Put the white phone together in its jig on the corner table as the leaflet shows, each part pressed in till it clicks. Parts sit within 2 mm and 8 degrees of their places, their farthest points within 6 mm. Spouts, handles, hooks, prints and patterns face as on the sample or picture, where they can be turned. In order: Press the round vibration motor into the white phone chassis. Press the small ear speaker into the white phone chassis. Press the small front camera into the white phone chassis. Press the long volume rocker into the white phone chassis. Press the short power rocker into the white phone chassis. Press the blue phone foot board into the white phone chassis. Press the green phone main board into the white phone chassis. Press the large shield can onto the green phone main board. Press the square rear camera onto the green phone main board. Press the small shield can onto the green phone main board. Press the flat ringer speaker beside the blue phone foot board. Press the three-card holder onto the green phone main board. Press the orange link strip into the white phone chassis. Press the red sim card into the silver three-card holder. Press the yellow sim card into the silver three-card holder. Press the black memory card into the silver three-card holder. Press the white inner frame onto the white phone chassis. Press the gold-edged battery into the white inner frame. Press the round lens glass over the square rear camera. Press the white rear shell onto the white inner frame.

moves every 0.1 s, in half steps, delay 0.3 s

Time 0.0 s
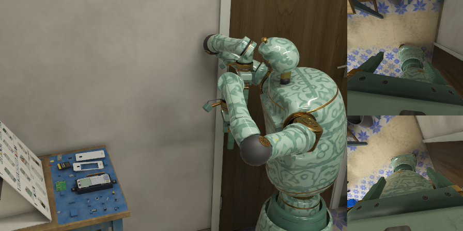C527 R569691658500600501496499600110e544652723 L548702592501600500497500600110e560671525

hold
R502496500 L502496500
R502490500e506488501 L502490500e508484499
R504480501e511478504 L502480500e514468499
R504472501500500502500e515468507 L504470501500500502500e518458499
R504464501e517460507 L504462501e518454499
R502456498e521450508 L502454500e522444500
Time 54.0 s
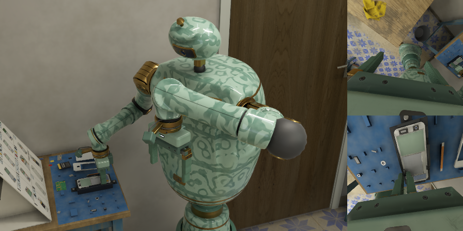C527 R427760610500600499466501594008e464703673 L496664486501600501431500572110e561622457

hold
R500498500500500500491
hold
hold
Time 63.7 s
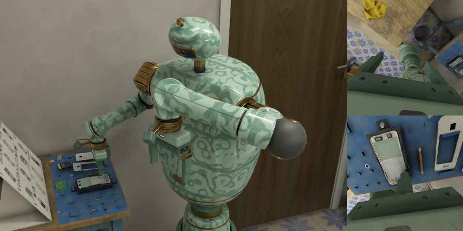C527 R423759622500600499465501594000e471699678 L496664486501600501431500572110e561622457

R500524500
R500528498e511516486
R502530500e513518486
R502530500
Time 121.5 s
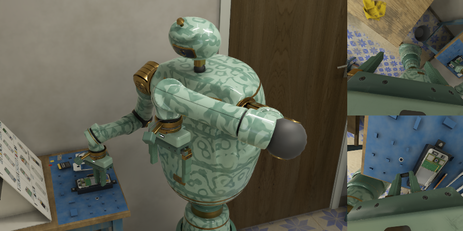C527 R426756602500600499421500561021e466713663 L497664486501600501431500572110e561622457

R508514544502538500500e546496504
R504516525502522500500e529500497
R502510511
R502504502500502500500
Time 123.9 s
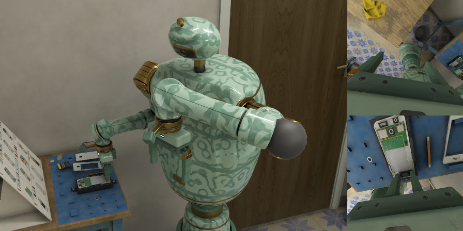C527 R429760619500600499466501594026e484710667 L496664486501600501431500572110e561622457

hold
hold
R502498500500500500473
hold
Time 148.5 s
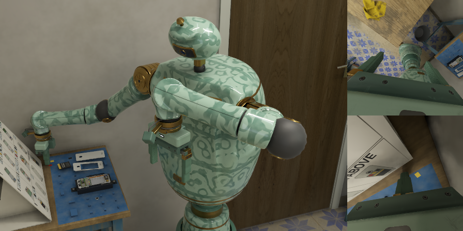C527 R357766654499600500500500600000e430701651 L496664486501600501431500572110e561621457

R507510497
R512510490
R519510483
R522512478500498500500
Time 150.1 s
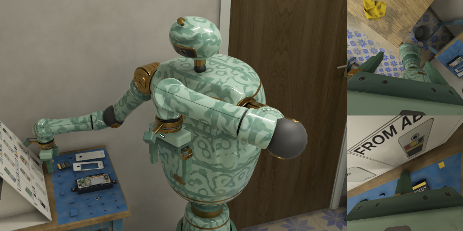C527 R364767638498600501485499599000e437707651 L497664486501600501431500572110e561621457

R517512464498490498500
R520512465496490499500
R525512472
R532512479
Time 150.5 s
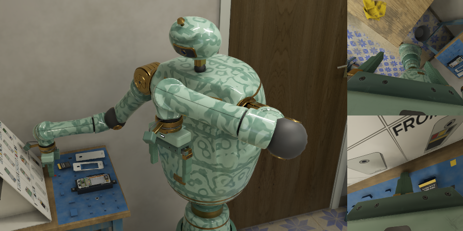C527 R367767632498600501478498598000e438709650 L497664486501600501431500572110e561621457

R537512488
R540512495
R538512501
R540512503
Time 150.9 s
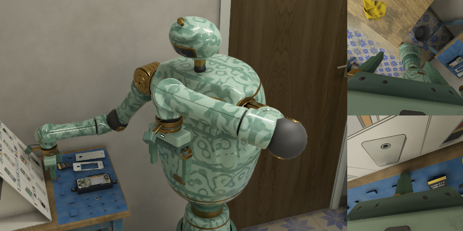C527 R371767626498600500473499596000e441710650 L497664486501600501431500572110e561621457

R540512505
R540512505
R540512505
R540512505e533510508
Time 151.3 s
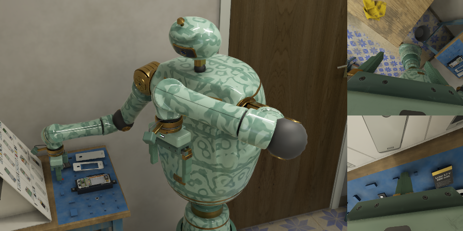C527 R378768625498600500473500596000e447712653 L497664486501600501431500572110e561621457

R542512505
R540512505
R540512505
R540512505
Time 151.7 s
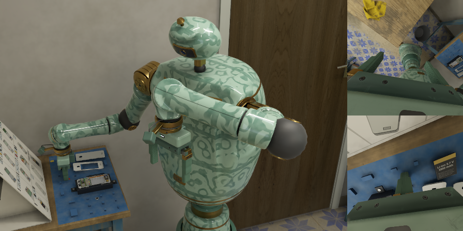C527 R384768626498600499473500596000e453713656 L497664486501600501431500572110e561621457

R541512507
R539512509
R536512515
R531512520
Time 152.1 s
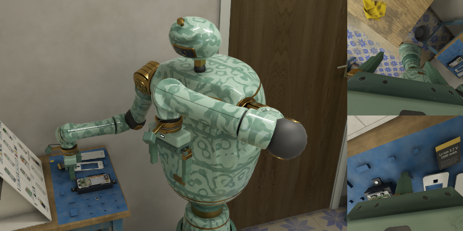C527 R391768627498600499473500596000e459713659 L497664486501600501431500572110e561621457

R524512527
R521512532
R523512532
R527512529
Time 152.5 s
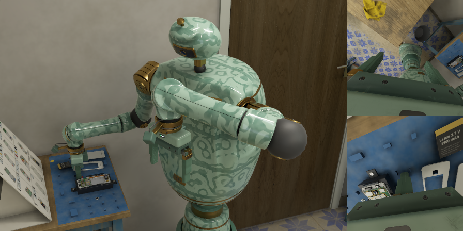C527 R398768628498600499473501596000e464713662 L497664486501600501431500572110e561621457

R533512522502498498500e533500506
R535512518e536502504
R538512517
R538512515500498498500
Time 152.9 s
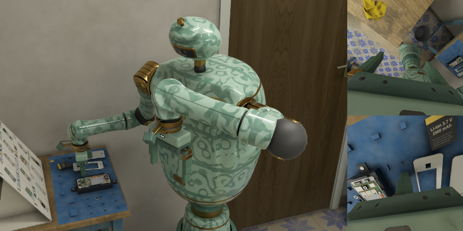C527 R401768633498600498473501596000e469711665 L497664486501600501431500572110e561621457

R538512513500496498500
R538512515
R538512515501498496500
R538512513501496496500
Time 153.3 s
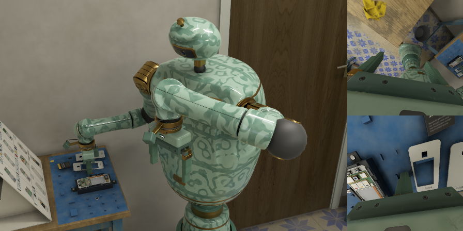C527 R408768636498600499472501596000e476711667 L497664486501600501431500572110e561622457

R538512513
R538512515500498498500
R538512515500498498500
R538512515500498498500e539496499
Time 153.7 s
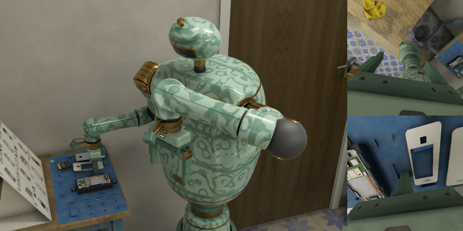C527 R414768638499600499469501595000e482709669 L497664486501600501431500572110e561622457

R538512513500498498500e537496496
R534510512500496498500e533494498
R530510512
R527508511
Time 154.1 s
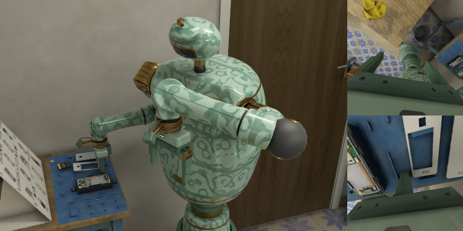C527 R421768640498600499468501595000e489707670 L497664486501600501431500572110e561622457

R521506508
R515506507500498498500
R509506504
hold
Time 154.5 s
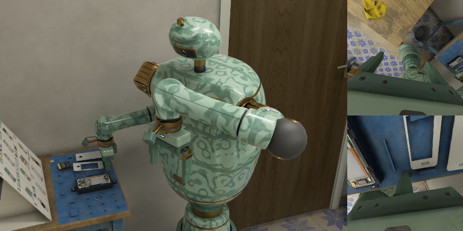C527 R426768642499600498466501594000e494705670 L497664486501600501431500572110e561621457

hold
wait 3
R506506503500504498500
R508508503500506498500
R509508504500508498500
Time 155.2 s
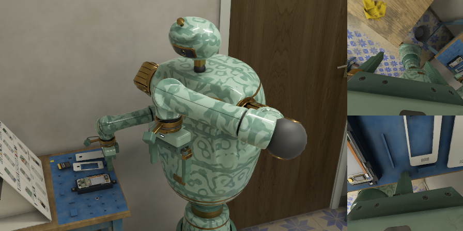C527 R428768642499600498465501594000e496705670 L497664486501600501431500572110e561621457

R511508504500508498500
R513508504500508498500
R513508506500508500500
R513508506500508500500
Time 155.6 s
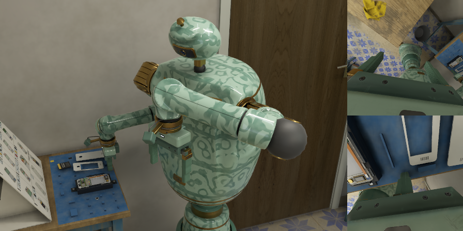C527 R428768643499600499468501595000e496705670 L497664486501600501431500572110e561621457

R513508506500508498500
R509506504500506498500
R506504503
R504502503
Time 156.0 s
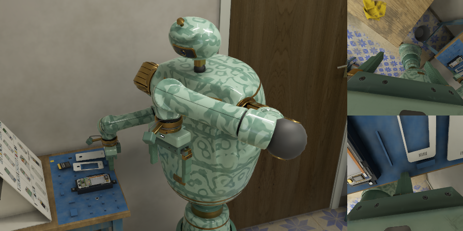C527 R430768643498600498474501596000e499704669 L497664486501600501431500572110e561621457

R504500503
R502496500
R502494500
R511494504500492500500
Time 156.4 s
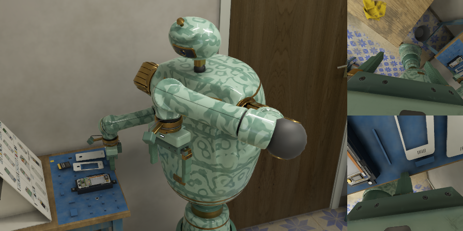C527 R431768644499600498476501597000e500704669 L496664486501600501431500572110e561622457

R523496510500484500520
R523498510500484500500
R517504507500488500500
R510508502
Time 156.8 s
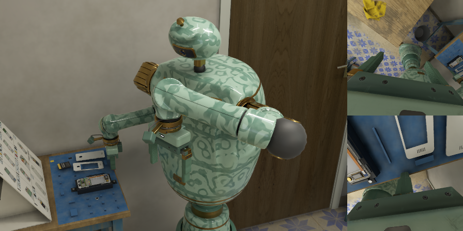C527 R432768644499600498474501597000e501703670 L496664486501600501431500572110e561621457

R502510500
R496506499
R494502499
hold
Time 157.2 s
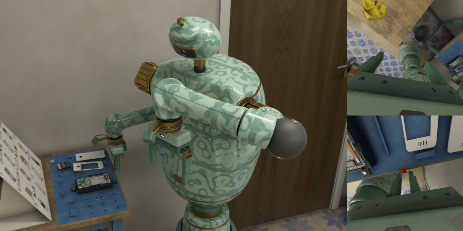C527 R435768645499600498466501594020e504701671 L496664486501600501431500572110e561621457

hold
R498500498500500500490
hold
hold
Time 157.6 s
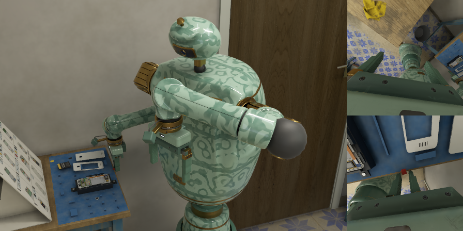C527 R435769645500600498466501594020e503702670 L497664486501600501431500572110e561621457

R498500500500500500497
R496486497
R494460491e494494509
R484442467500500502500
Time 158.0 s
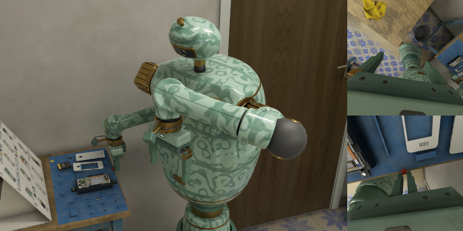C527 R435769645500600498466501594011e503702671 L497664486501600501431500572110e561621457

R473446434
R464460408500502500500
R461476398e401536486
R463488400500502500500e403538475
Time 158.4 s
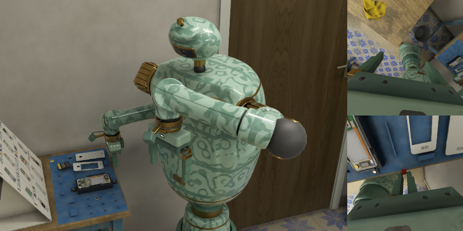C527 R433761640500600499466501594011e501701672 L497664486501600501431500572110e561622457

R467496411500502500500e414534468
R473504434e439526469
R483512458
R494514479
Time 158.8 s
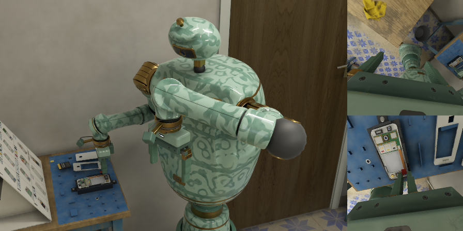C527 R425756620499600500467500594011e482707670 L496664486501600501431500572110e561622457

R499508492
hold
hold
hold
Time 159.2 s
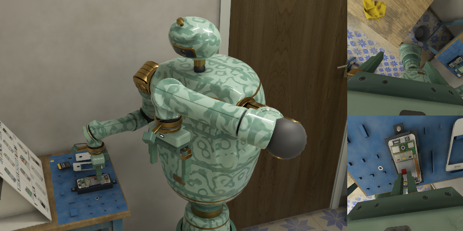C527 R422759613500600500467500595011e473711665 L496664486501600501431500572110e561621457

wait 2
R487500492497500506500
R472502485496500509500
R465504480496500511500
R467504480496500511500
R480506488499500508500
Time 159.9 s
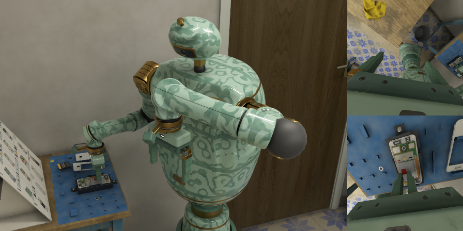C527 R421759612498600499467501594011e473712665 L496664486501600501431500572110e561621457

R492508497499500504500
R500506500
R502502500500500502505
R500500500
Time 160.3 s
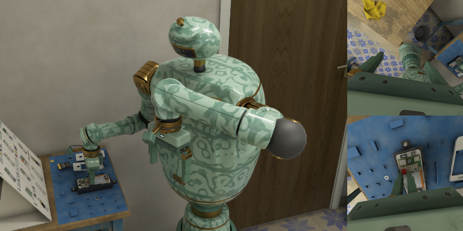C527 R415760608491600497467500595011e471714661 L496664486501600501431500572110e561621457

hold
R500492500
R500486500500500498500
R494488499502500488500
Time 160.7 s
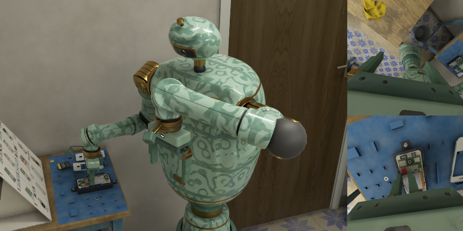C527 R415760608490599497467500595016e472714661 L496664486501600501431500572110e561621457

R489496496505500481500e451502487
hold
R496500499501500494500
hold
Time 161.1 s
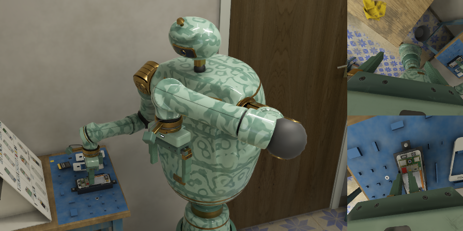C527 R414759608493600497467500595016e469714661 L497664486501600501431500572110e561621457

R502498500500500500484
hold
R500500500
hold
